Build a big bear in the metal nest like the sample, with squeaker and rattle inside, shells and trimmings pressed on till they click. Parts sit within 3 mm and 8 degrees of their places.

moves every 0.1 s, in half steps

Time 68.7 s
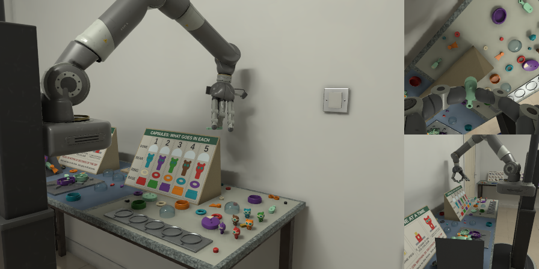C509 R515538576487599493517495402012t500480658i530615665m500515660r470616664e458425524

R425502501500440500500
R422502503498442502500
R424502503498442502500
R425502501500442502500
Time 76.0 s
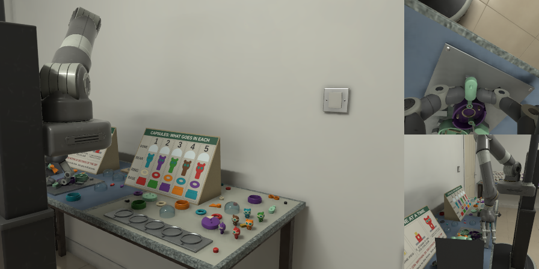C509 R350600585499599514402496522018t500477658i530615664m500518660r470617664e392442570

Ri500506495r500505496
Ri500507495r500506495
Rt500499500i500506495
Rr500504496
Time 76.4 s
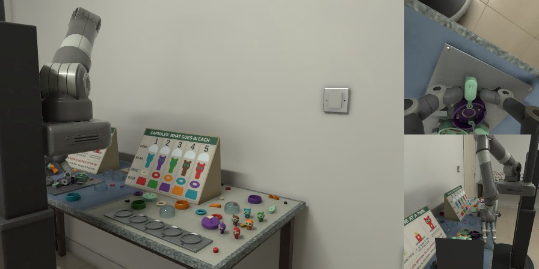C509 R350600585499599514402496522025t500474658i530623658m500523660r470622659e392442570

Ri500502498
Rr500502498
Rr500505496
hold
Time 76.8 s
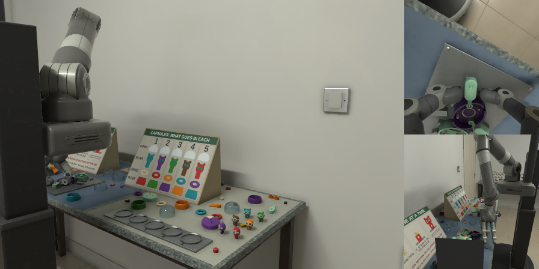C509 R350600585499599514402496522026t500474658i530624657m500523660r470623658e392442570

Rr500503497
R500498500
R500486500
R500470498
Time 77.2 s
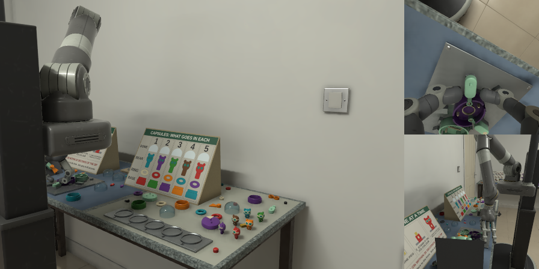C509 R350598585499599514402496522026t500474658i530624657m500523660r470625657e392441569

R502450498
R502434500t500497500m500504500
R504416501498502500500t500492500m500509500
R506400499498506500500
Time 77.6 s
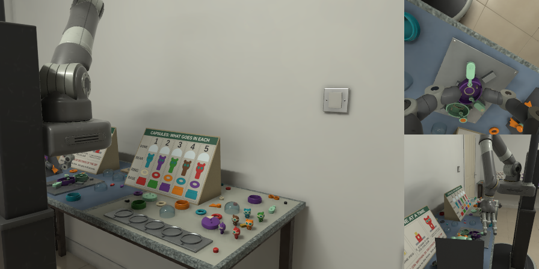C509 R350581585500599514403496523035t500470658i530624657m500529660r470625657e398430560

R512394498500508500500
R518394499500512500500e555442428
R526396500498518500500e553448424
R538402502496522499500t500499500
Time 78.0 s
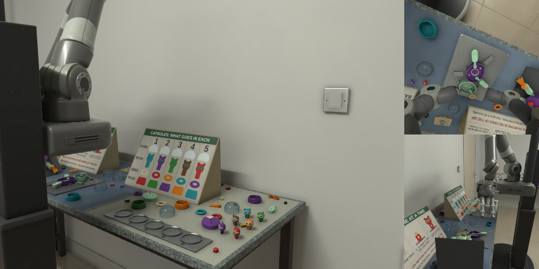C509 R355558585501599515406496534042t500466658i530624657m500532661r470625657e409416543

R553410501496532499500
R566420503496544501500
R580444505498552502500
R590468505498558502500
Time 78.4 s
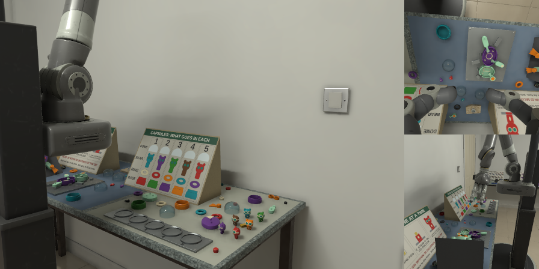C509 R371543585504599512423495564043t500466658i530624657m500532661r470625657e413407523

R592486507496560501500
R594494510496560501500
R594496510498560500500
R592496509500558500500
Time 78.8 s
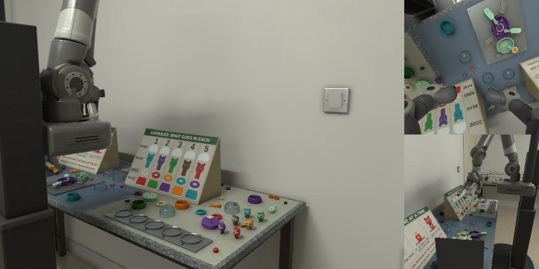C509 R392541587507599507460496592043t500466658i530624657m500532661r470625657e414405516

R592496509500558502500
R593496512498558502500
R595496514498558500500
R593498514500558500500
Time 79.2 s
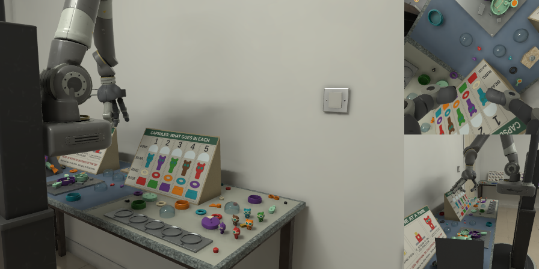C509 R413540590508600503505497600043t500466658i530624657m500532661r470625657e418405516

R591496515502558500500
R592496518502558500500
R592498518500558502500
R592498520500558502500
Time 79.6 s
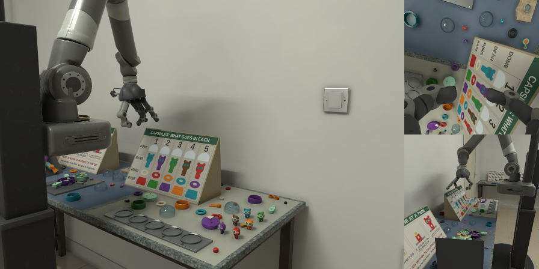C509 R431540593507600500544497590043t500466658i530624657m500532661r470625657e424407518

R594496522502558500500e538514517
R592496522502558500500e538516517
R591496524502558500500e535518518
R591496526502558498500e535520520
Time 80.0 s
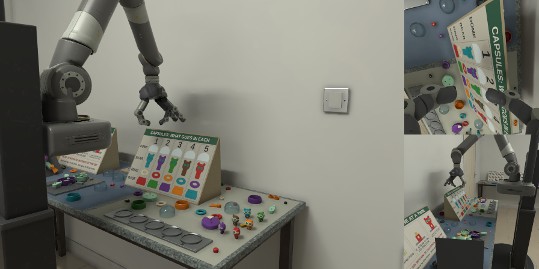C509 R452539599505600498579497561043t500466658i530624657m500532661r470625657e433411522

R591498526502558498500e535522522
R593498528502558500500
R592500530502556500500
R590504529504556499500
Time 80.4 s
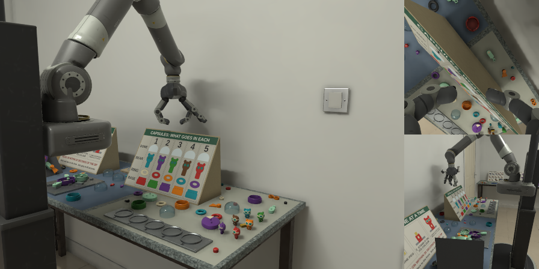C509 R475539606503600497599497514043t500466658i530624657m500532661r470625657e442417528

R586514529504558499500
R579528524502556498500
R562554519502542498500
R538576513502526498500
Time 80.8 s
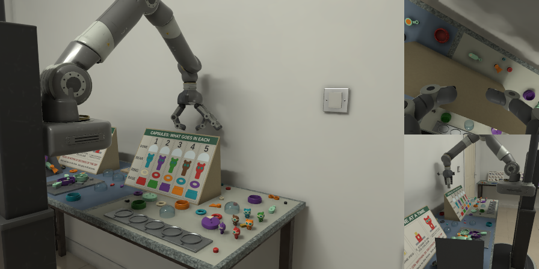C509 R491548611502600497597497476043t500466658i530624657m500532661r470625657e450426537

R517584507503512496500
R506584503
R502580502
R501576504e525540522
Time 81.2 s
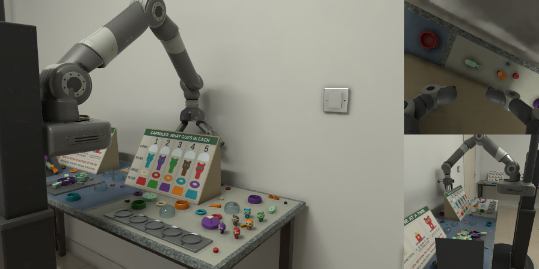C509 R493566612503600498596496473043t500466658i530624657m500532661r470625657e455435544

R501572506
R501564504
R502556500
R500552500
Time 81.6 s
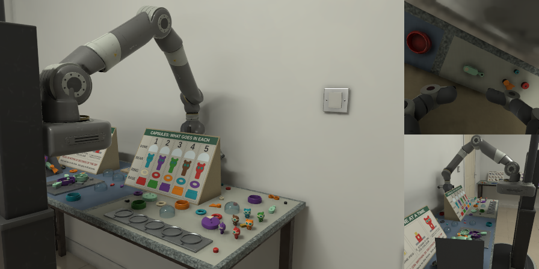C509 R493581612503600498596496473043t500466658i530624657m500532661r470625657e459443548

R500546500500500500500
R500538500
R500530498
R498524498
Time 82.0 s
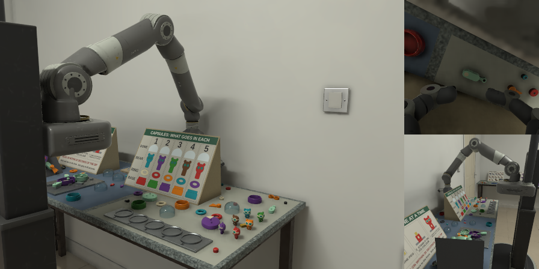C509 R493588612503600498596496473043t500466658i530624657m500532661r470625657e461449551

R500518500
R500512500
R500506500
R498502500
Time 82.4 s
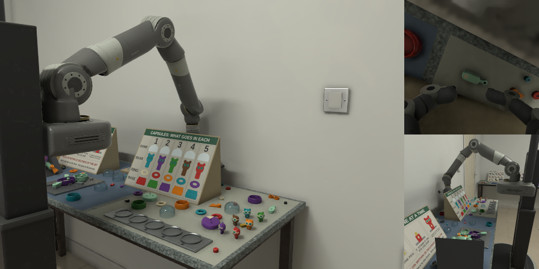C509 R493591612503600498596496473043t500466658i530624657m500532661r470625657e461451552

hold
hold
R502514500500508500500
R502530498500516500500
R500540498500516500500
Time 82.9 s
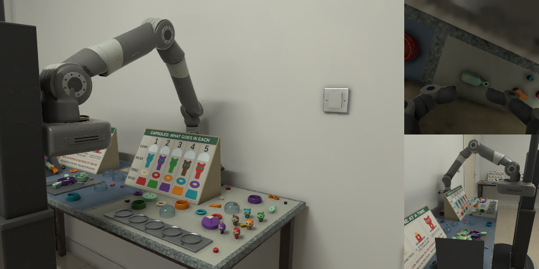C509 R493594612503600498595496469043t500466658i530624657m500532661r470625657e461453554

R502540498502516500500
R502534498
R500528500
R500518500
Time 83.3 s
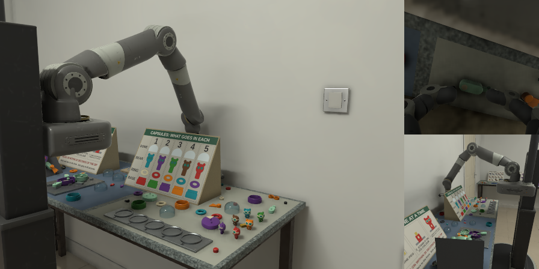C509 R493602612502600498592497461043t500466658i530624657m500532661r470625657e463458556

R500510500
hold
hold
Rt500506500m500495500
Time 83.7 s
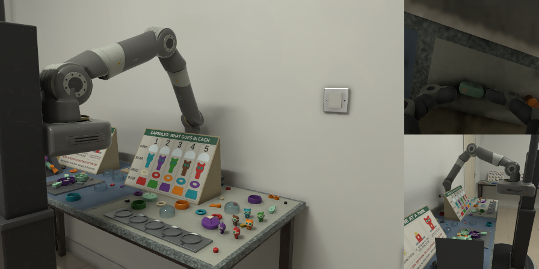C509 R493604612503600498592497461043t500466658i530624657m500532661r470625657e463459557

hold
Rt500506500m500494500
Rm500494500
Rt500498500m500499499
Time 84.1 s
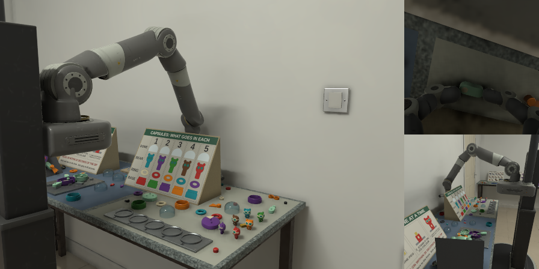C509 R493604612503600498592497461033t500471658i530624657m500527661r470625657e463459557

Rt500499499i500497502m500498498r500497503
Ri500495505r500494505
Rt500501499i500495504m500497499
R500496500i500495504r500496503
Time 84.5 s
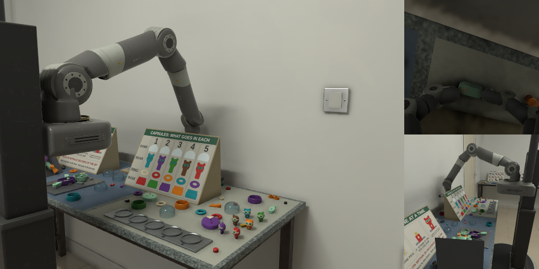C509 R493604612503600498592497461033t500470658i530619662m500526660r470619661e463459557

R500494500i500498501m500498500r500496503
R500490500e503494494
R500486498e501490494
R500480498e497486493
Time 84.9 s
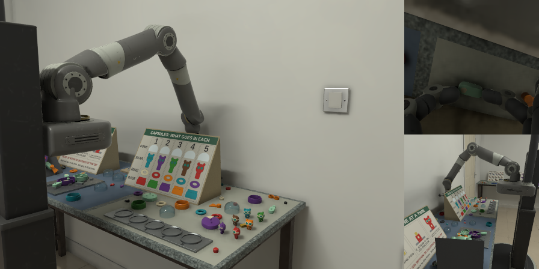C509 R494601612503600498592497461033t500470658i530614666m500526660r470616664e463457556

R498476500e497484493
R500476500e497484493
R500480500e497488495
R500486500e499492496
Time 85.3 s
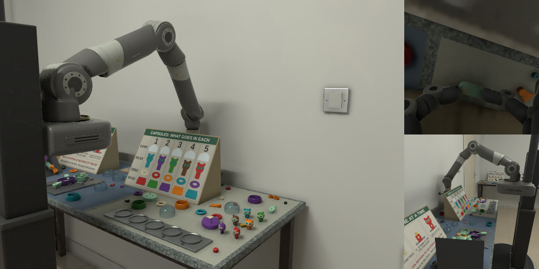C509 R493596612503600498592497461033t500470658i530614666m500526660r470616664e462454554

Re500496498
hold
hold
hold
R500490500
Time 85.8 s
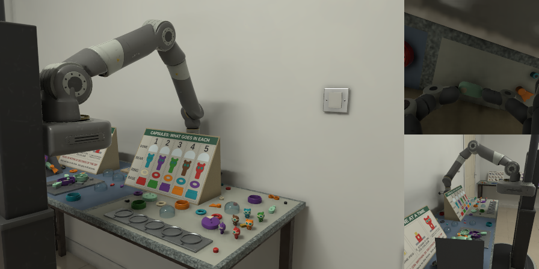C509 R493596612503600498592497461033t500470658i530614666m500526660r470616664e462453554

R500480500
R500472500
R500466500
R500456500
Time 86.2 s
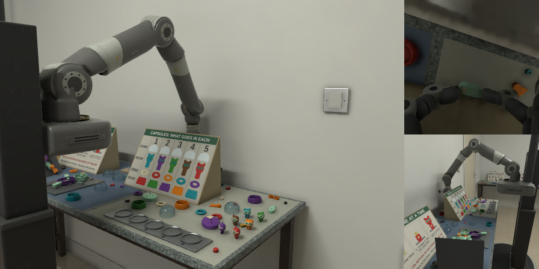C509 R493590612503600498592497461033t500470658i530614666m500526660r470616664e461449552

R498448498
R500438500
R498432500
R497424495498500500500e484458473
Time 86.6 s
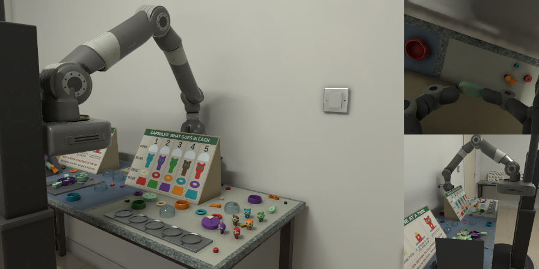C509 R493579612503600499592497461033t500470658i530614666m500526660r470616664e457441548

R495414493
R493404495
R489400494
R477400490500496502500
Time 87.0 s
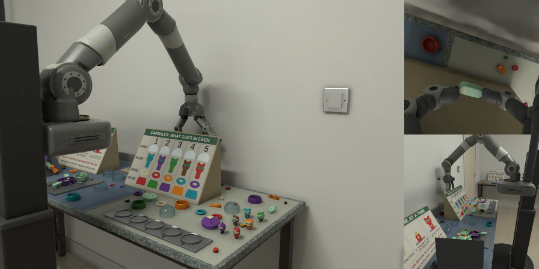C509 R492556611504600498592496461033t500470658i530614666m500526660r470616664e451429541

R462406483500490502500
R444420474498476500500
R426438467498460500500
R413464463498450502500
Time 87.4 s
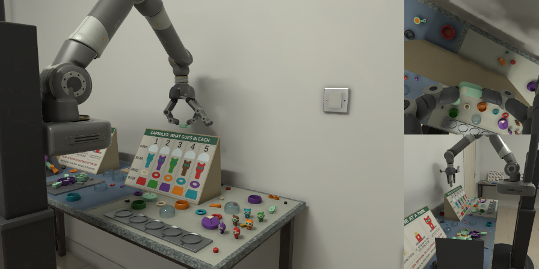C509 R479538605504600499598496479033t500470658i530614666m500526660r470616664e440417530

R407486460498444502500
R407504460500442502500e467472458
R407512462500440502500
R408516466498440502500
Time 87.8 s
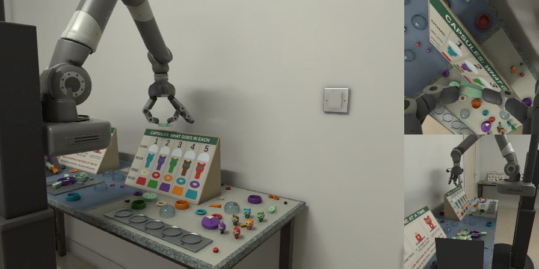C509 R459537596504600501597496524033t500470658i530614666m500526660r470616664e431410520

R410518471498442502500
R411518473500442502500
R415516473500442502500
R419516476498442502500
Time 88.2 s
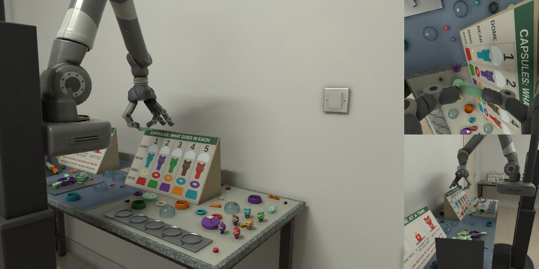C509 R441541591504600502580496560033t500470658i530614666m500526660r470616664e424406516

R420518480498442502500
R423518485500442502500
R425516487500442502500
R427516490500442502500
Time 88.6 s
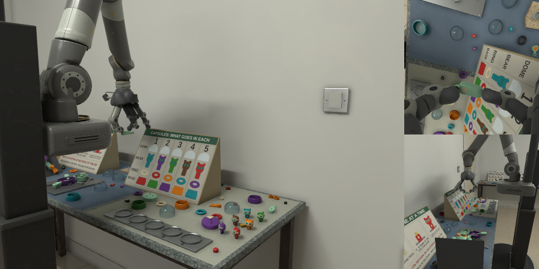C509 R421545586502600502539497592033t500470658i530614666m500526660r470616664e421405515

R428516494500442502500
R432516497500442502500
R433518499500442500500e512508522
R435518501500442500500
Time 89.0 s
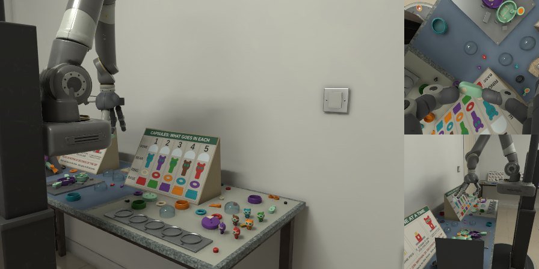C509 R407548585501600503500497600033t500470658i530614666m500526660r470616664e421406519

R439516504500442502500
R440516504500442502500
R442516506500442500500
R443516511500442500500
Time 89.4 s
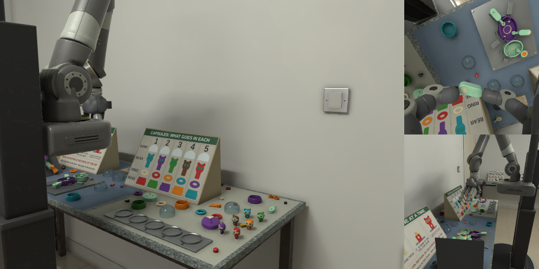C509 R394552586500600503456498590033t500470658i530614666m500526660r470616664e423410527

R445518513500442502500
R449518516500442502500
R452518518500440500500
R454522523500442500500
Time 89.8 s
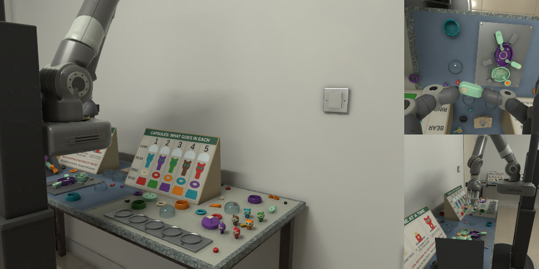C509 R380557590499600502417498555033t500470658i530614666m500526660r470616664e425415537

R455530525500442502500
R459550528502444502500
R463570528502448500500
R472588524500466500500e489568579
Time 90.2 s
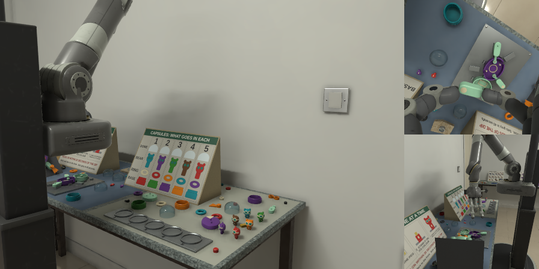C509 R372566595497600500402497519033t500470658i530614666m500526660r470616664e425427553

R481596517500486500500e482568572
R490588510e476554557
R495574505e479542541
R500556502e483532528
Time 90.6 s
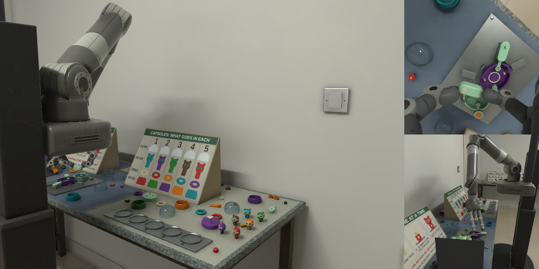C509 R367587598498600499400498508033t500470658i530614666m500526660r470616664e421440567

R502540500e489522518
R502524498e492514513
R502516498502500500500e495508507
hold
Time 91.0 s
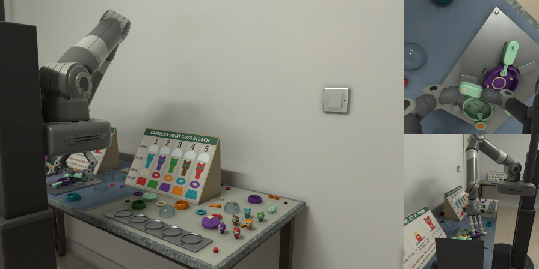C509 R368594598498600500400498508033t500470658i530614666m500526660r470616664e419444570

hold
R500498500
hold
R500500500
R500502498
